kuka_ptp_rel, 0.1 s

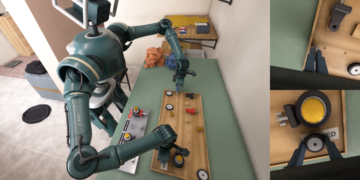R joints 56 57 -74 100 -110 80 -139, 434 -293 23, 0 0 -100, 3 -100 0, 48. L joints 95 34 -122 95 -87 61 -118, 467 174 50, -1 0 -100, 6 -100 0, 5. Torso joints 415. Base. Camera 423 -552 703, -27 68 -68, 95 30 -7

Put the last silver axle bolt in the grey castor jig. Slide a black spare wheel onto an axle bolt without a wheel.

R: PTP_REL {A1 0.47, A2 0.39, A3 0.28, A4 0.63, A5 0.46, A6 0.65, A7 0.10}
R: GRIP(35.5)
L: PTP_REL {A1 1.30, A2 -0.49, A3 0.67, A4 2.01, A5 0.34, A6 1.13, A7 2.19}
L: GRIP(0.0)
